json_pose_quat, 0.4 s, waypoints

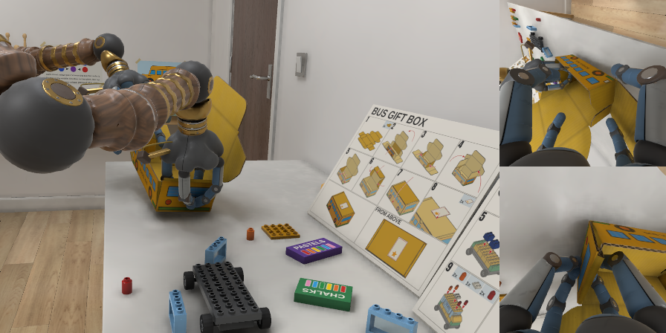R 653 -191 41, 18 29 -94, 65 69 33, 8, tips 0 -13 177, 15 4 172, 1 14 174, -11 -5 174. L 615 24 161, 9 -72 -69, -66 48 -58, 130, tips 0 82 179, 70 0 179, 0 -68 179, -90 0 179. Base. Camera 191 -1131 371, 53 82 -23, 84 -53 6
{"right": {"position": [0.653, -0.191, 0.041], "rotation": [0.030, 0.358, 0.918, 0.170], "gripper": 0.008, "thumb": [0.000, -0.013, 0.177], "index": [0.015, 0.004, 0.172], "middle": [0.001, 0.014, 0.174], "ring": [-0.011, -0.005, 0.174]}, "left": {"position": [0.615, 0.024, 0.161], "rotation": [0.100, 0.340, -0.855, 0.380], "gripper": 0.130, "thumb": [0.000, 0.082, 0.179], "index": [0.070, 0.000, 0.179], "middle": [0.000, -0.068, 0.179], "ring": [-0.090, 0.000, 0.179]}, "base": [0.000, 0.000, 0.000]}

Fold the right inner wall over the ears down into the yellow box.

{"right": {"position": [0.653, -0.191, 0.042], "rotation": [0.029, 0.358, 0.917, 0.172], "gripper": 0.000, "thumb": [0.000, 0.004, 0.165], "index": [0.001, -0.003, 0.163], "middle": [-0.002, -0.005, 0.161], "ring": [0.010, 0.000, 0.160]}, "left": {"position": [0.617, 0.020, 0.159], "rotation": [0.101, 0.339, -0.855, 0.380], "gripper": 0.124, "index": [0.062, 0.000, 0.179], "middle": [0.000, -0.060, 0.179], "ring": [-0.091, 0.000, 0.178]}}
